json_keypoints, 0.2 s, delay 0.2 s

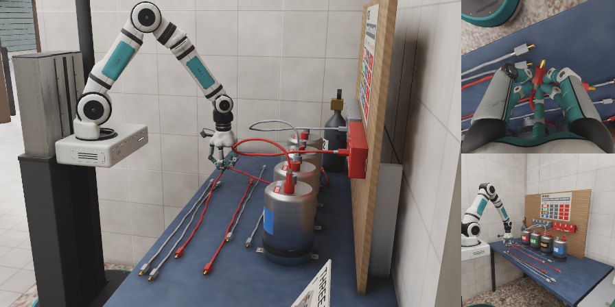R 476 220 74, 3 4 -100, 96 28 4, 16, tips 0 -21 146, 17 0 144, 6 11 142, -6 13 143, -15 -6 143. Base. Camera 867 -1380 635, -21 93 -29, 97 23 0
{"arm": {"points": [473.1, 215.1, 193.9, 459.3, 214.6, 73.3, 493.5, 224.5, 74.6], "thumb": [0.0, -20.9, 145.5], "index": [17.0, -0.1, 144.3], "middle": [5.8, 10.8, 141.7], "ring": [-5.9, 13.2, 142.7], "little": [-14.7, -5.5, 143.2]}, "base": [0.0, 0.0, 0.000]}

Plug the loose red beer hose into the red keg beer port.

{"arm": {"points": [473.1, 215.1, 194.0, 466.4, 216.7, 73.7, 486.5, 222.5, 74.5], "thumb": [0.0, -7.1, 138.4], "index": [-0.8, -0.3, 134.9], "middle": [1.6, 2.3, 135.9], "ring": [-1.2, 1.5, 136.2], "little": [-2.3, -1.2, 135.9]}, "base": [0.2, 0.0, 0.000]}
